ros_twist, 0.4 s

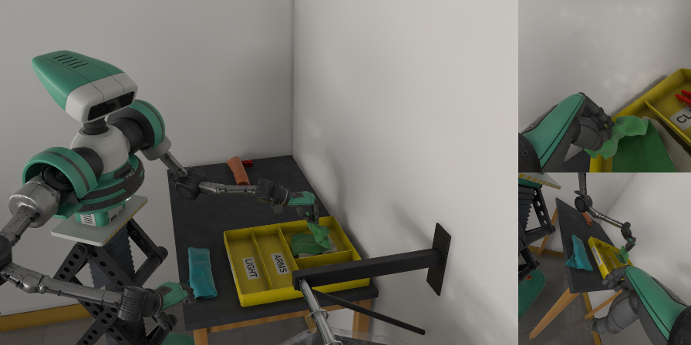R 381 -295 145, 3 26 -97, 14 96 26, 68, tips 15 5 125, 21 88 125, 4 89 126, -13 89 122, -27 89 109. L 637 283 115, 39 21 -90, -80 -41 -44, 0, tips 15 -36 124, 25 -47 125, 4 -48 125, -13 -47 122, -27 -49 109. Base. Camera 923 -1144 1069, -29 84 -47, 95 31 -3

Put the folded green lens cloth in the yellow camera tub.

right_twist: {linear: {x: 0.000, y: 0.000, z: 0.000}, angular: {x: 0.00, y: 0.00, z: 0.00}}
right_gripper: {position: 0.068}
right_thumb: {thumb_x: 0.000, thumb_y: 0.000, thumb_z: 0.000}
right_index: {index_x: 0.000, index_y: 0.000, index_z: 0.000}
right_middle: {middle_x: 0.000, middle_y: 0.000, middle_z: 0.000}
right_ring: {ring_x: 0.000, ring_y: 0.000, ring_z: 0.000}
right_little: {little_x: 0.000, little_y: 0.000, little_z: 0.000}
left_twist: {linear: {x: -0.053, y: -0.019, z: -0.035}, angular: {x: -0.02, y: 0.00, z: -0.14}}
left_gripper: {position: 0.000}
left_thumb: {thumb_x: 0.000, thumb_y: 0.000, thumb_z: 0.000}
left_index: {index_x: 0.000, index_y: 0.000, index_z: 0.000}
left_middle: {middle_x: 0.000, middle_y: 0.000, middle_z: 0.000}
left_ring: {ring_x: 0.000, ring_y: 0.000, ring_z: 0.000}
left_little: {little_x: 0.000, little_y: 0.000, little_z: 0.000}
cmd_vel: {linear: {x: 0.000, y: 0.000}, angular: {z: 0.000}}
